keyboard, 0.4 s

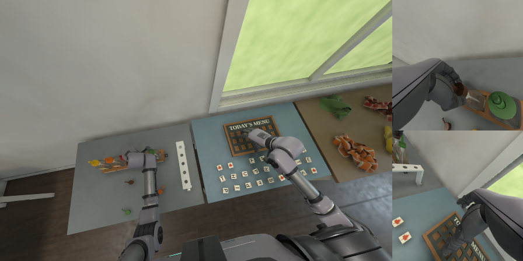R 285 697 197, 0 100 0, -60 0 80, 96, tips 15 -12 123, 26 105 124, 5 106 125, -16 106 122, -40 102 103. L -370 838 165, 0 100 -1, 83 0 -55, 29, tips 15 -24 124, 22 -68 125, 5 -69 125, -11 -40 60, -27 -38 54. Base. Camera 1789, 0 93 36, 100 0 0

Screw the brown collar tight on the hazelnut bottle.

L> f1 e45 x15 ring 0 -1 -1 little 0 -2 -3
